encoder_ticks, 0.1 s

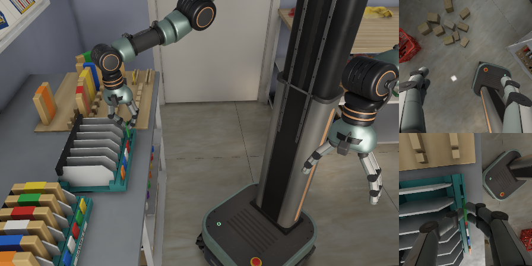R joints 5 11 77 15 -86 -143, 417 -305 106, -7 6 -100, -77 64 10, 0, tips 0 -10 145, 12 7 147, -12 8 147. L joints -49 17 136 0 -79 116, 204 309 221, 16 16 -98, 21 -97 -12, 126, tips 0 75 145, 12 -74 147, -12 -74 147. Torso joints 935. Base. Camera 724 472 741, -47 -60 -65, -78 62 0
2101,2177,2924,2216,1066,418,0,0,-10,145,12,7,147,-12,8,147,1492,2246,3599,2052,1144,3364,126,0,75,145,12,-74,147,-12,-74,147,935,0,0,2048

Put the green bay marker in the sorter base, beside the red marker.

2115,2161,2893,2200,1086,374,0,0,0,140,12,-2,143,-12,0,143,1492,2245,3599,2052,1145,3363,126,0,75,145,12,-74,147,-12,-74,147,935,0,0,2048
